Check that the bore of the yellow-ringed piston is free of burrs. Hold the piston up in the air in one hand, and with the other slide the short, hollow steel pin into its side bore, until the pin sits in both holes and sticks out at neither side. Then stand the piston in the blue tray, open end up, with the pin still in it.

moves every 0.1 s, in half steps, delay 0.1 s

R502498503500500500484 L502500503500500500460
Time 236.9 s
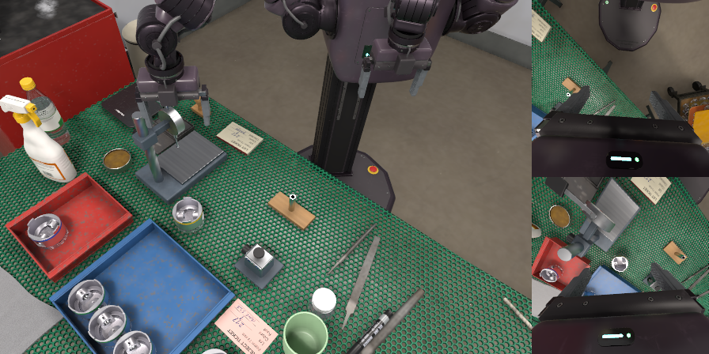C552 R456647402500600500600500507110e474572476 L572646426500600500600500507110e645561454

R503500500498496501500 L497502500500496503460
R503504498498488504500 L492504496498488504460
R504512495499476508500 L482512486497474510500
R504522489500460513500 L470522478496458518500
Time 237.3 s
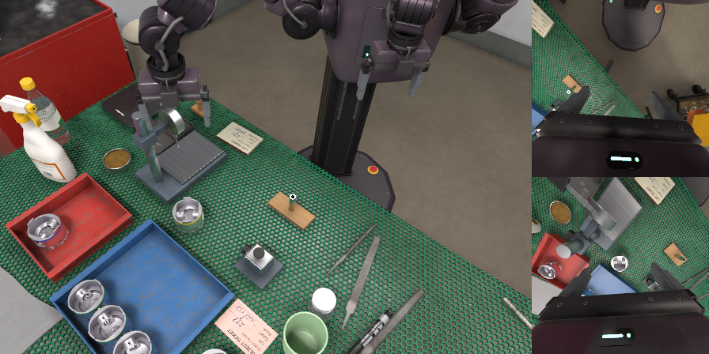C552 R456648401498600499599502514110e474572476 L570647425498600499599502514103e645562453

R505530484498446517500 L461530469496444524460
R505536481500440520500 L456536466496436528463
R507542479502436522500e491510482 L449540464499430531500
R507546479504432525500e487516480 L447546460501428534500
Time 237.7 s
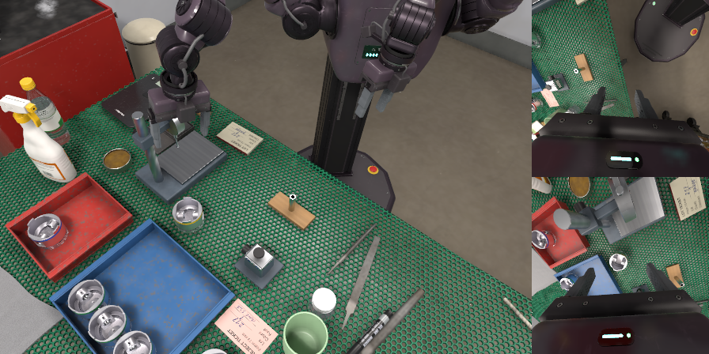C552 R456656397485599497584514553094e474572474 L561654418481598493582520554046e647569443

R505552481507432525500e483522475 L447550460505430536500
R507554479508436524500e487522467 L448554462509432538500
R507560479511436527500e488524459 L448558462513434540500
R508566478514434527500e498518448 L448566459516434541500
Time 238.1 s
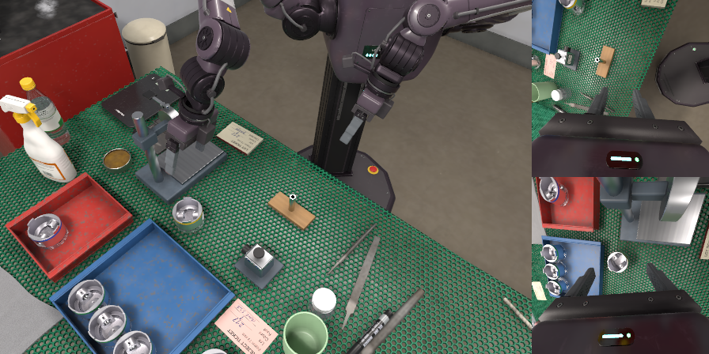C552 R457668392470595491543522587094e471576469 L548666408462591483535531589045e648581431

R507570477516436528500e499522440 L448570459520436542500
R505572481518440529500e504526434 L451570462521440544500
R507570482518446527500e503532435 L456568466522446541500
R506562485518452524500e507532437 L460564471521454537500
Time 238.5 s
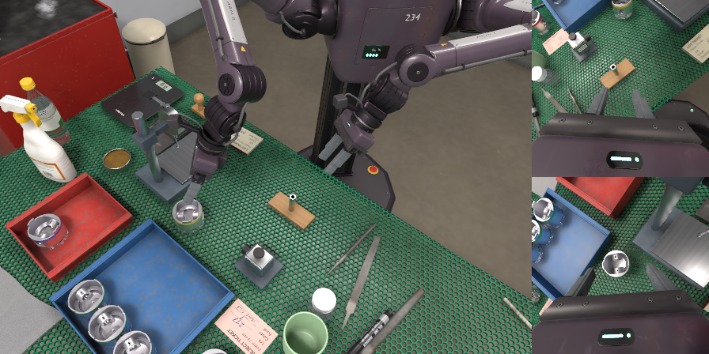C552 R459685386456588486493512599094e471580457 L537681399445579475481518597045e647599420

R504548489515462519500e509526450 L469548476516464531500
R504528492508476514500e506520468 L482530486510478520500
R503512498503488508500 L491514495504488512500
hold
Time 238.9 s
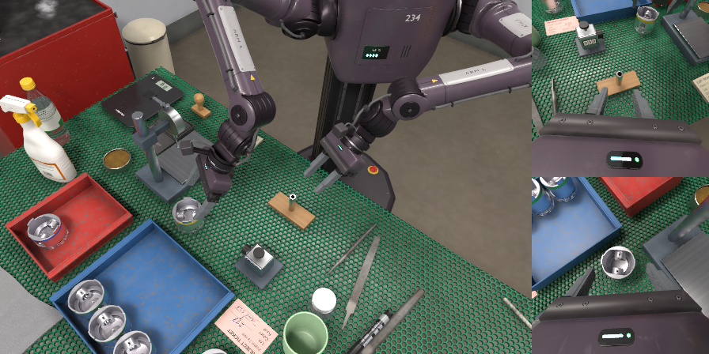C552 R459694383448584483468500595094e472586447 L531691394437571470457501590045e646615415

hold
hold
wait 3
R502496503 L504498502
R502494503 L505496504
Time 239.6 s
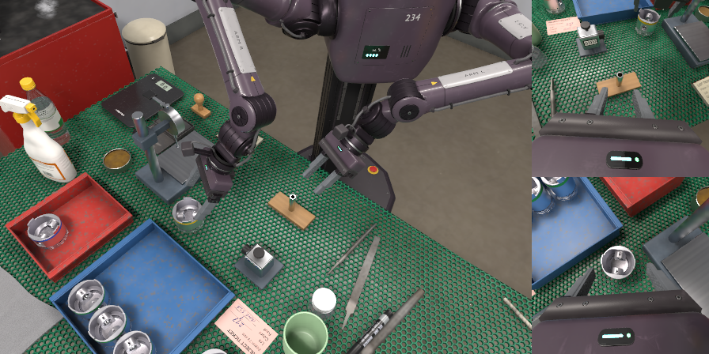C552 R459694383448584482468500595094e472586446 L530691394436570469456500590045e646616415

hold
hold
hold
R492492496 L492492496
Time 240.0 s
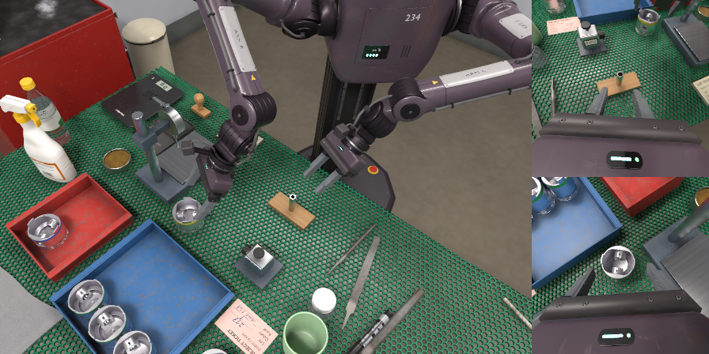C552 R459694384448584482468500595094e472586446 L531691395436570469456500590045e646616415

R485490491 L485488491
R483508491 L477496487
R484530492 L471510485
R488544494 L467528483
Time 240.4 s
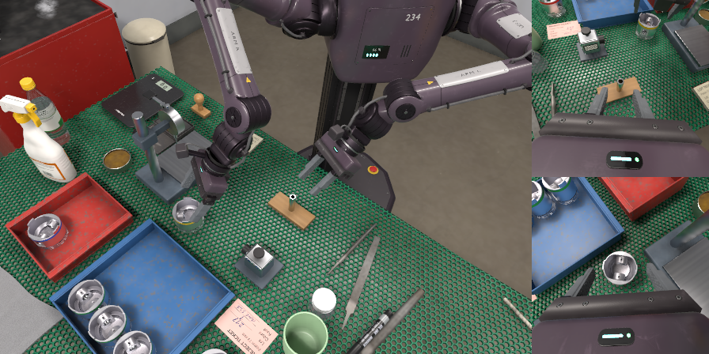C552 R456695382448584482468500595094e472587446 L527690392436571469457500590045e643616415

R490546497500500500500 L468536484
R492542499 L474532490500500500500
R494536499 L482524493
R494522499 L489512496
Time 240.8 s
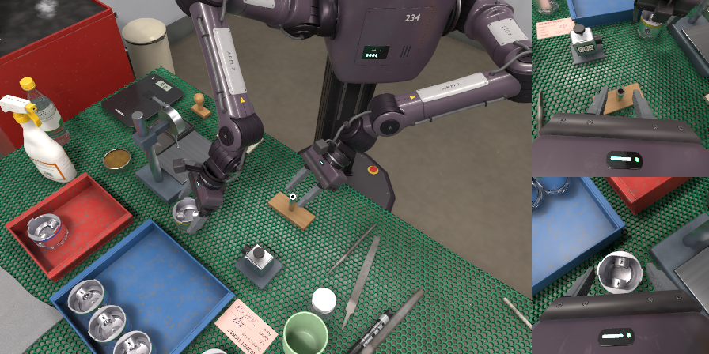C552 R453706380448584483468500595094e471592441 L520698389436571469457500590045e635621414

R496510501 L494506499
R498504501
hold
hold
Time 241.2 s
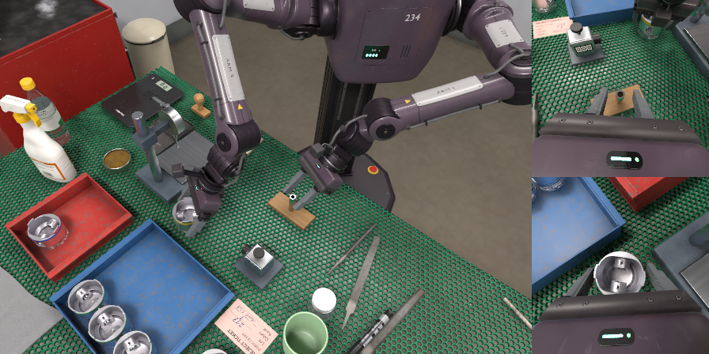C552 R452709380448584483468500595094e471594439 L518699388436571469457500590045e633622414

R501496502500500500461 L503498500500500500460
L501498502500500500460
L501498502500500500460
hold
L502498503500500500470
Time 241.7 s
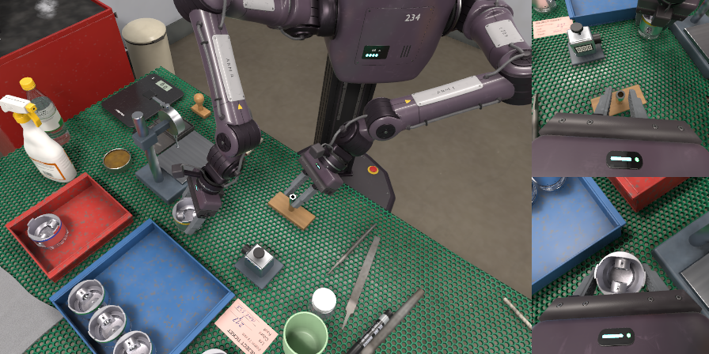C552 R452708380448584483468500595073e471594439 L518699388436571469457500590022e633622414

hold
hold
hold
R502490503 L501492502
R502480503 L501484502
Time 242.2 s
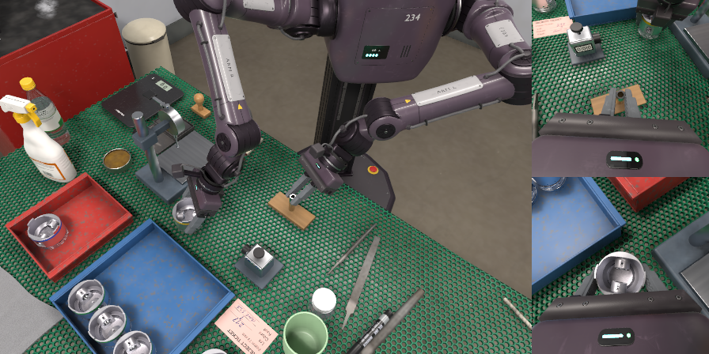C552 R453708380449584483468500595073e471594440 L518699388437571469457500590014e633622414

R502464503500498500500 L503472500502500503500
R505452504500494500500 L504462499505498506500
R512448503500486500500 L505458496514494515500
R520452503498476501500 L505458494523490523500
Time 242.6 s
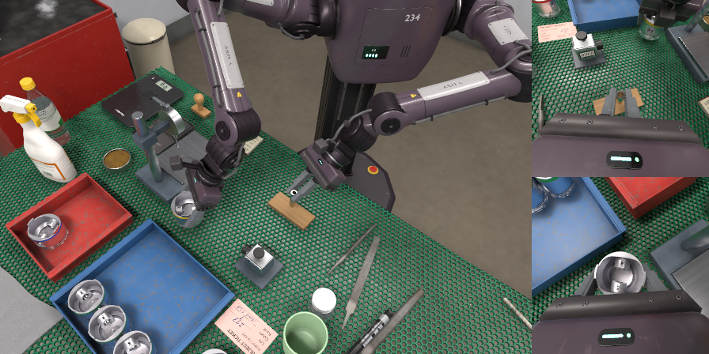C552 R453701380449584481464500593073e470591443 L519693387434570471456495589014e635620414

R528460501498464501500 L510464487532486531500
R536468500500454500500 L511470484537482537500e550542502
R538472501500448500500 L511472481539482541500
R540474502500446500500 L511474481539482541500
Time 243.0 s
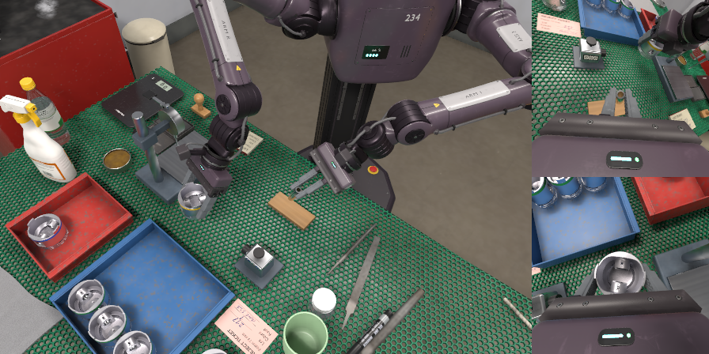C552 R461692380459584464434500575073e466586458 L520685383420556480451457576014e649629415

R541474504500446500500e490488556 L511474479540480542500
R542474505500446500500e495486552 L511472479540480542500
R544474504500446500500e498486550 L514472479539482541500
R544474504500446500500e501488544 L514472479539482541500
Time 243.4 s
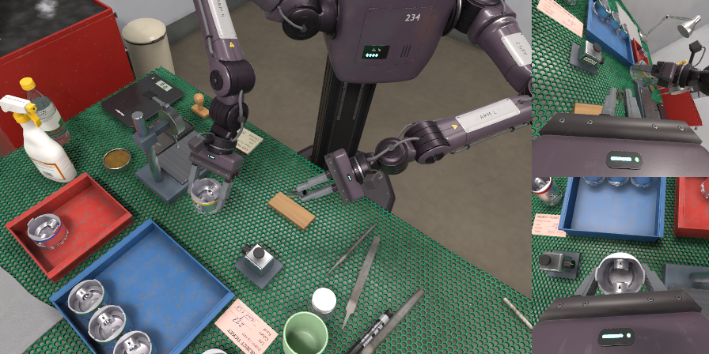C552 R470687380477584451409500542058e465582471 L523679378408535481461423550014e657643418

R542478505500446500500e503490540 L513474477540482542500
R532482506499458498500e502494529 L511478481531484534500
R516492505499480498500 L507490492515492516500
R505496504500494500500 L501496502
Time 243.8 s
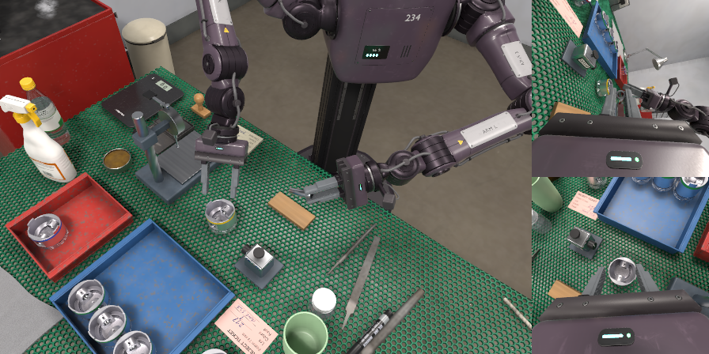C552 R476683381493584446401500514055e466580477 L525675374404518477476407527014e660652422

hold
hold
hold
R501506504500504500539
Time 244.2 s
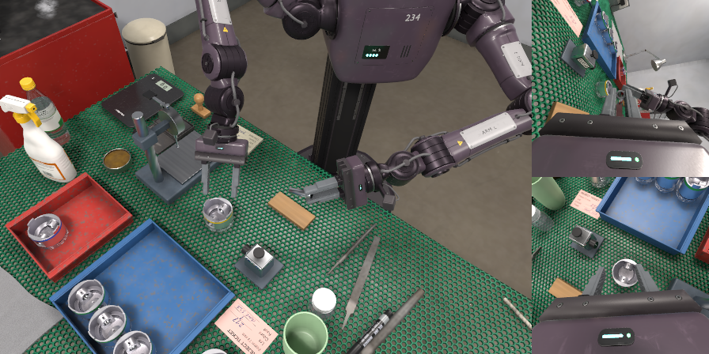C552 R476684381493584446401500513055e466580478 L525675374404518478476407527014e660653422

R498514507500508500500
R496524508500512500500
R495528509500514500500
R495524509500514500500
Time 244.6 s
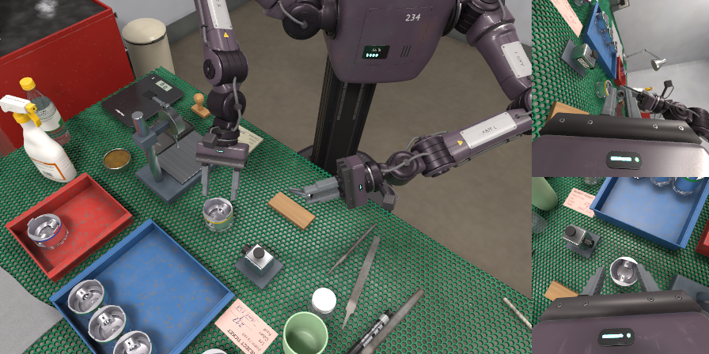C552 R476688382490584447402500520065e465582476 L525675374404518478476407527014e660653422

R496518508498510501500
R501508504498506501500
hold
R501498502
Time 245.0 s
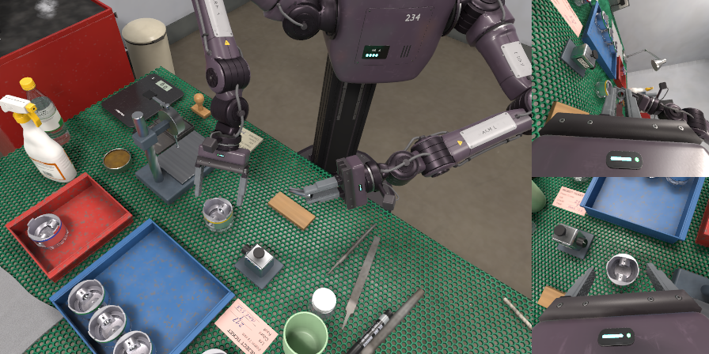C552 R475691383486584447404500526094e463584474 L525675374404518478476407527014e660653422

hold
hold
hold
R498512501
R496528501
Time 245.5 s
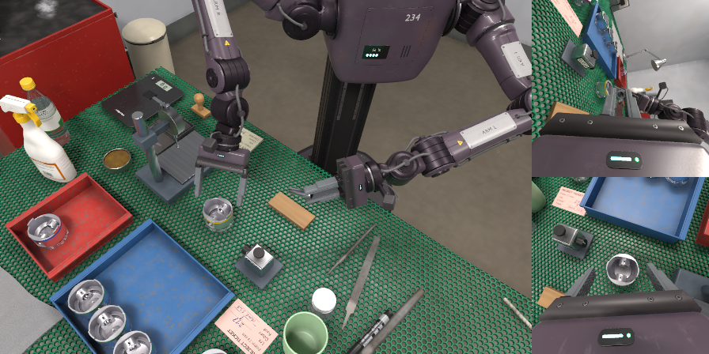C552 R475692382486584447403500526094e463584473 L525675374404518478476407527014e660653422

R495546496
R497554492
R498552491e483544468
R499544493500500500500
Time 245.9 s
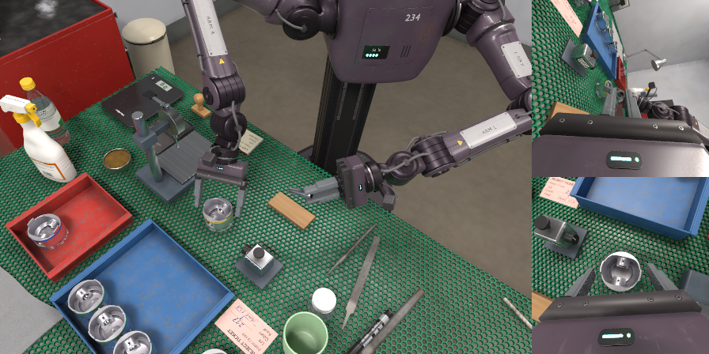C552 R473703381486584447403500526094e459591469 L525675374404518477476407527014e660653422

R498530494
R499514496
R500504500
hold
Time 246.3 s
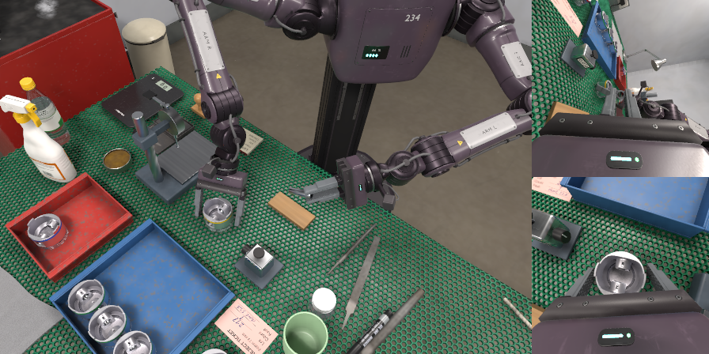C552 R473709379486584447403500526094e457598465 L525675374404518478476407527014e660653422

R501496502
R501496502500500500461
hold
hold
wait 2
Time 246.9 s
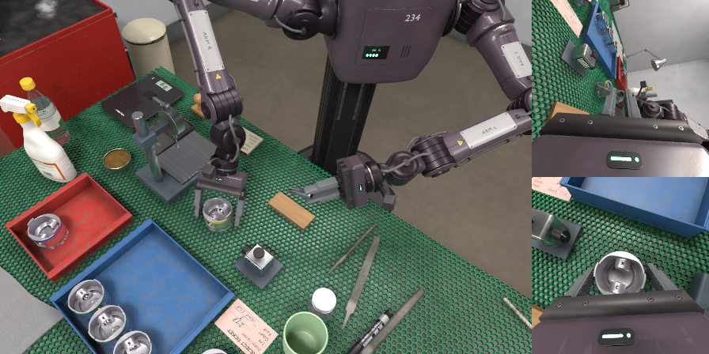C552 R473709379486584447403500526091e457598465 L525675374404518478476407527014e660653422

hold
hold
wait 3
R501490502 L503496500501500502500
R501480502 L506496501502498503500
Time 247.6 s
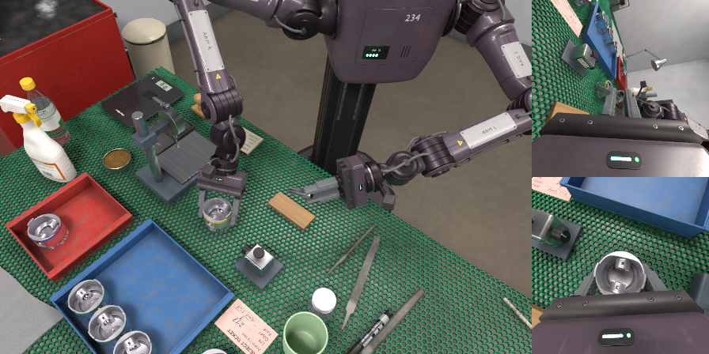C552 R473709379486584447403500526073e457598465 L525675374404518478476407527014e660653422

R504464502500498500500 L510494500504498505500
R508450504500494500500 L512490499506496508500
R514444505500488500500 L515490496509496508500
R521448504500478500500 L515490496510496510500
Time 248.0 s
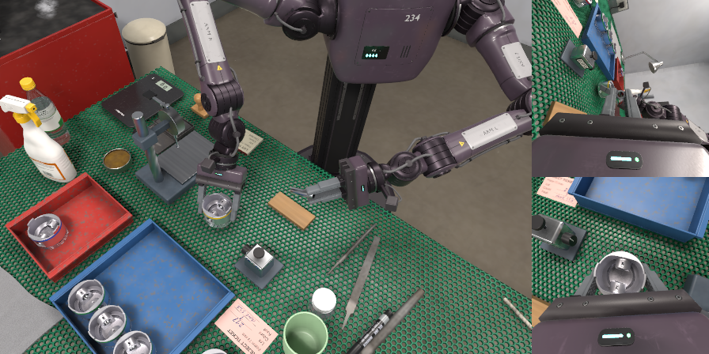C552 R473702379487584447403500524073e459593468 L526674374404515476479405524014e661654423

R534452504500466500500 L514488495509496511500
R542456505498456501500 L514488495510494513500
R547456509498450501500 L516488495511494511500
R549456508500448500500e517476515 L516488495510496510500
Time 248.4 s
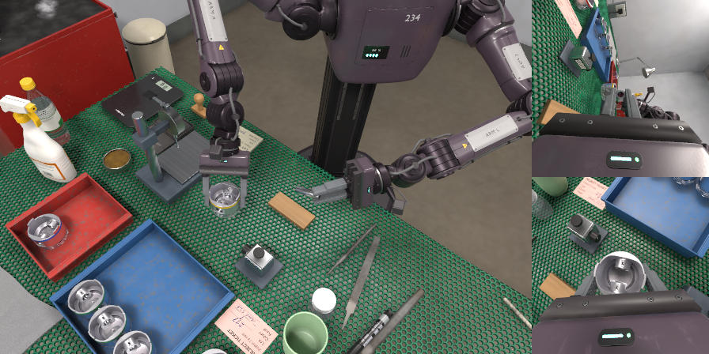C552 R481691380503584446400500495073e463584476 L529672372404509473487402514014e664658426

R550458509500446500500e515478509 L516486495509496511500
R550462509500446500500e511486504 L514488495510494510500
R549466510500448500500e508490501 L509490498510496510500
R549468510500448500500e508492494 L504490502509496511500
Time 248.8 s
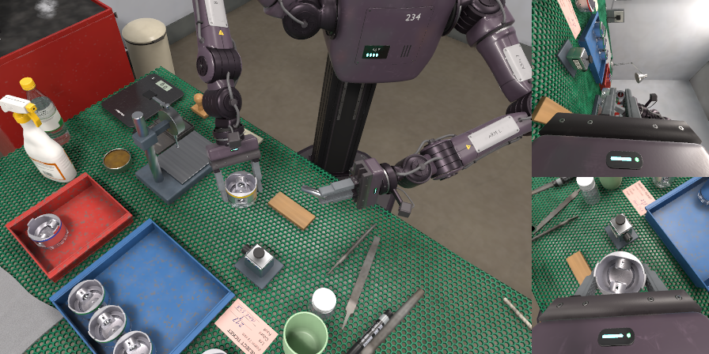C552 R491683381522584450409500459073e466580478 L532670370404504471493400507014e665659427

R549472510500446500500e506494485 L498492507506496508500
R548474513502446499500e508494478 L491494512506496505500
R544476514502450499500e509492475 L489496511
R543478513500454500500 L492498509501500502500
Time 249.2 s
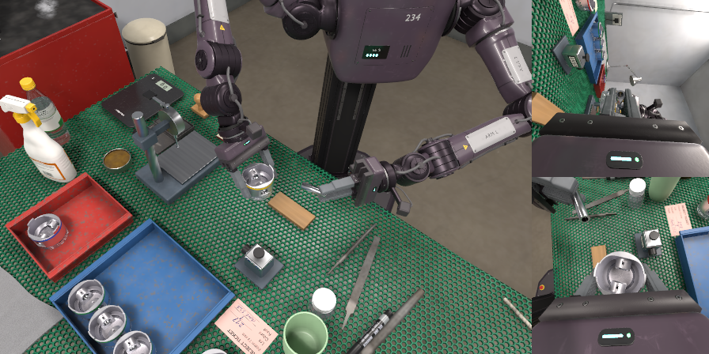C552 R501678383540584464433500426073e468578476 L531668371405501468499400501014e665662428

R539480511499456498500e499506476 L496498508
R537482512499460498500e496510478
R526484510500470500500e501504479
R516488508500482500500
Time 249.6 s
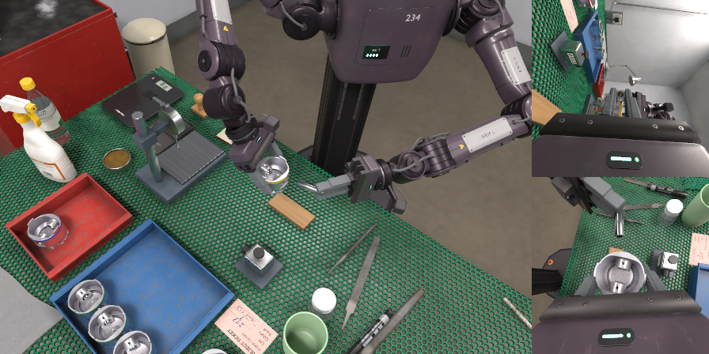C552 R510674385550584479461500408073e469578472 L530669372405500468500400500014e664663428

R508494504500492500500
hold
hold
hold
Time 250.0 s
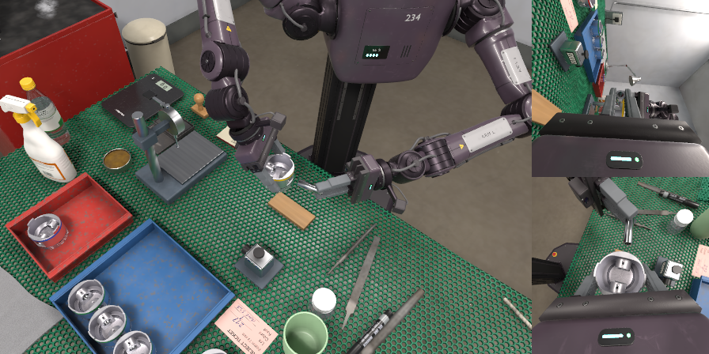C552 R512673386552584484469500405073e469577470 L530669372405500468500400500014e664663428

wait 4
L497500502
L491504505
L487504510
L489502511
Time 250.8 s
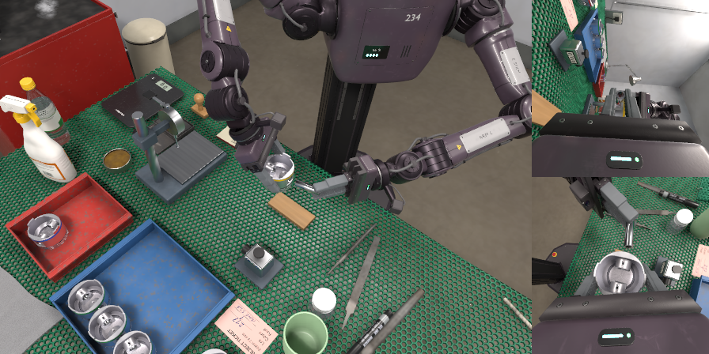C552 R512673386552584484469500405073e469577470 L528669373405500468500400500014e663663428

R502496503 L489500511
L490500510
L493498508
L496498508
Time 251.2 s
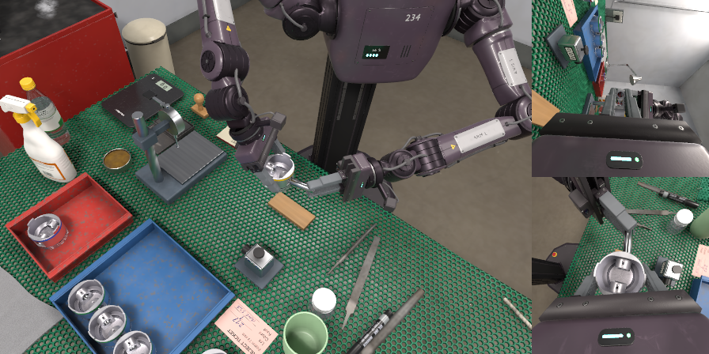C552 R512673386552584484469500405073e469577470 L525670375405500468500400500014e661664428

L499498508
L502498509
L503498510
L502498509
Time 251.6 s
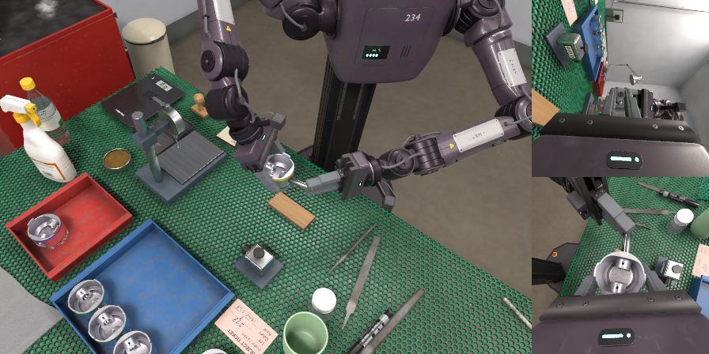C552 R512673386552584484469501405073e469577470 L525670376405500468500400500014e661665428

L501498507501504502500
L498498507501508502500
L496498505500510500500
L495498504500512500500
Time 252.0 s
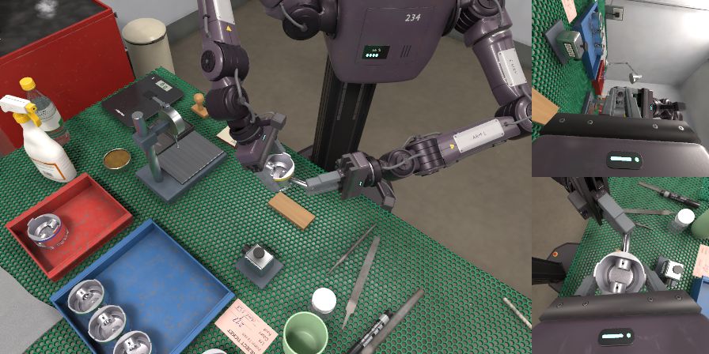C552 R512673386552584484470501405073e469577470 L525670376404500471500400500014e660664428

L495498504500514500500
L495496504500514500500
L492496503498512501500
L492496503498512501500
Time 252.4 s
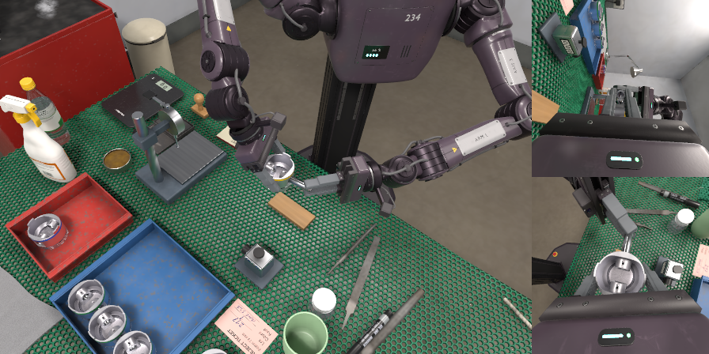C552 R512673386552584484469501405073e469577470 L523670376402500480500400500014e659662426

L492498503500510500500
L494498502500506500500
L497498502
hold
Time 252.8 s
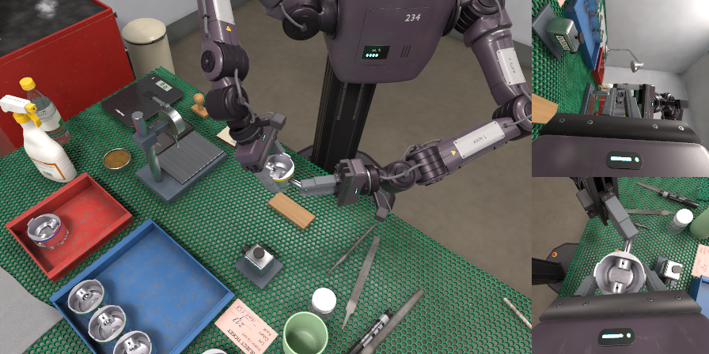C552 R512673386551584484469500405073e469577470 L521670376401500485500400500014e657661425

hold
L493498508
L487498513
L484498515
L487498513500500500510
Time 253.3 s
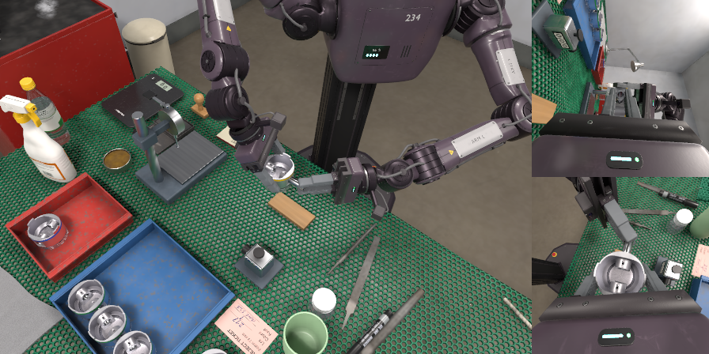C552 R512673386552584484469500405073e469577470 L519670377401500485500400500014e655662425

L492498509500500500508
hold
L502498503
hold
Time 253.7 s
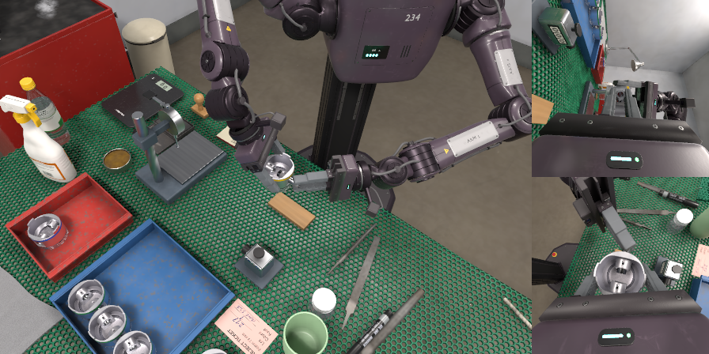C552 R512673386552584484469500405073e469577470 L518670379401500485500400500014e654662425

hold
hold
hold
hold
hold
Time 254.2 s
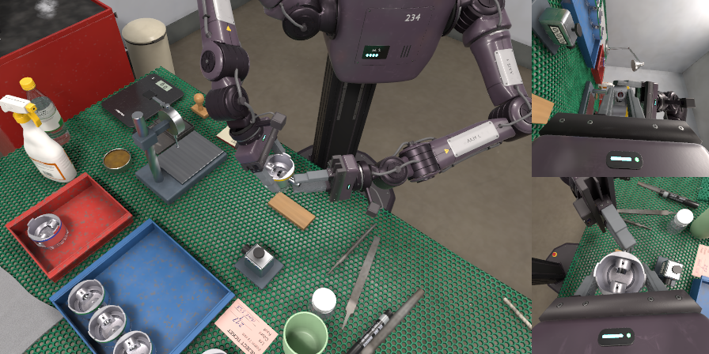C552 R512673386552584484469501405073e469577470 L518670379401500485500400500022e655662425

L503498500
L512498496
L520496490
L525496486
L523496484
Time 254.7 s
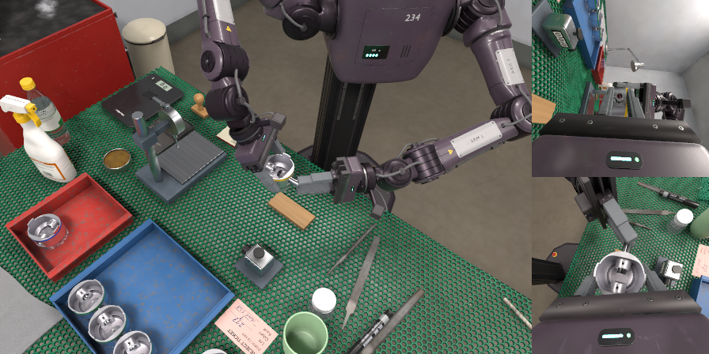C552 R512673386552584484469500405073e469577470 L520669377401500485500400500022e656662425

L515490491
L508482497
L502482503
L498484507
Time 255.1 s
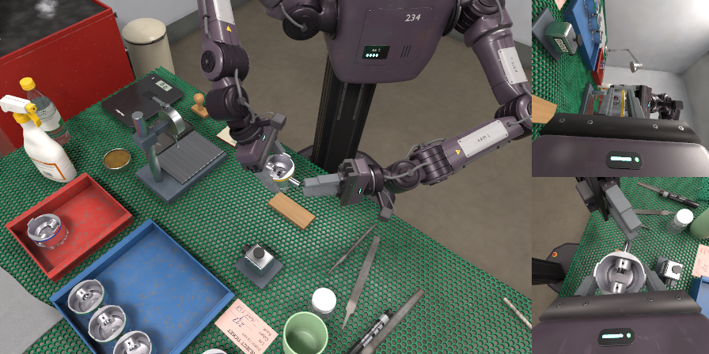C552 R512673386552584484469501405073e469577470 L523667375401500485500400500022e658660425

L492490509
L489496511
L487500513
L487500513
